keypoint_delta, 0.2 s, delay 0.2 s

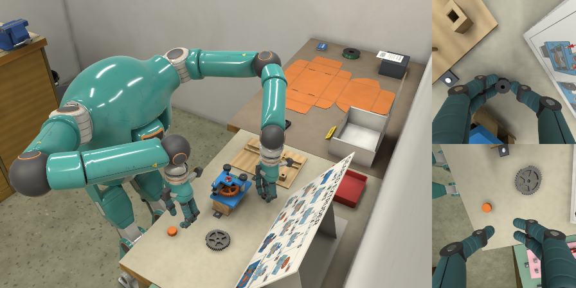R -94 804 670, -1 100 1, 75 1 -66, 29, tips 0 -24 145, 12 22 146, -12 23 146. L 166 916 854, 1 100 -1, 31 -1 -95, 19, tips 0 18 146, 12 -17 147, -12 -18 147. Base. Camera 1783, 0 64 77, 100 -1 0

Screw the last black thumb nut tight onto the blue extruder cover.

R500500500497500503503500497t500500500i500500500m500500500 L500500500495501516505500484t500490495i500506497m500507497 B500500500
